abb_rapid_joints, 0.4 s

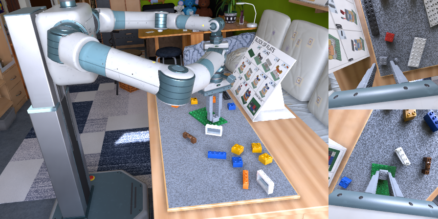R joints 76 37 -86 99 -101 88 -51, 611 -190 43, 0 0 -100, -92 -39 0, 30. L joints 80 33 -83 74 -99 89 -55, 725 259 72, 0 0 -100, -100 8 0, 52. Torso joints 711. Base. Camera 359 -1202 630, 4 88 -47, 100 -8 -6
T_ROB_R: MoveAbsJ [76.4,37.1,-85.9,99.5,-101.5,87.8,-50.9], vmax, fine, tool0;
T_ROB_R: g_MoveTo 30.3;
T_ROB_L: MoveAbsJ [79.9,33.5,-83.0,73.6,-98.8,88.8,-54.9], vmax, fine, tool0;
T_ROB_L: g_MoveTo 51.7;
Set_torso [711.5];
Set_base [0.0,0.0,0.0];

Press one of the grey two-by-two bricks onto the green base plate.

T_ROB_R: MoveAbsJ [75.9,37.1,-86.0,99.1,-101.9,87.4,-51.3], vmax, fine, tool0;
T_ROB_R: g_MoveTo 0.2;
T_ROB_L: MoveAbsJ [79.9,33.4,-83.0,73.5,-98.8,88.8,-54.9], vmax, fine, tool0;
Set_base [-0.1,0.1,0.0];
